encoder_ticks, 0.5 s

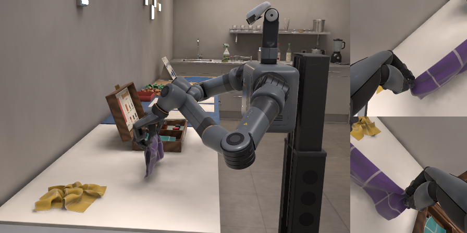R joints 51 51 -61 132 32 -96 77, 499 -63 988, 1 -9 -100, 100 5 1, 0, tips 15 37 124, 24 50 125, 6 49 124, -14 42 56. L joints 28 55 -35 134 35 -86 56, 517 148 990, -1 -1 -100, -99 12 1, 0, tips 17 -38 124, 24 -51 125, 6 -49 124, -14 -43 56. Torso joints 664. Base. Camera 372 1586 1415, 2 -98 -21, -100 -3 1
2629,2625,1358,3553,2409,960,2924,0,15,37,124,24,50,125,6,49,124,-14,42,56,2365,2674,1655,3568,2451,1065,2682,0,17,-38,124,24,-51,125,6,-49,124,-14,-43,56,664,0,0,2048

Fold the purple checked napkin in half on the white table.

2659,2583,1329,3430,2396,1001,2874,0,20,63,112,23,34,119,6,38,118,-13,42,56,2412,2628,1615,3449,2431,1119,2648,0,20,-65,112,23,-36,119,6,-39,118,-13,-42,56,664,0,0,2048
